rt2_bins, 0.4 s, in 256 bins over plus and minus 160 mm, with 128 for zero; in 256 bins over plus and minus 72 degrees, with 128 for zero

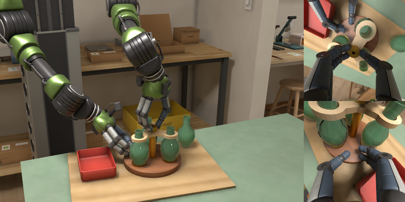R 570 28 45, 67 42 -61, 67 -70 25, 20, tips 0 -19 146, 12 18 147, -12 18 146. L 624 80 134, 2 -11 -99, -10 99 -11, 20, tips 0 19 145, 12 -17 146, -12 -19 146. Base. Camera 1417 -418 561, -79 49 -35, 53 85 1

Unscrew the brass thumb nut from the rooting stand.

0 128 128 128 128 128 128 199 128 128 128 128 128 128 128 128 128 127 127 128 128 128 209 245 128 128 128 128 128 128 128 128 128 128 128 128
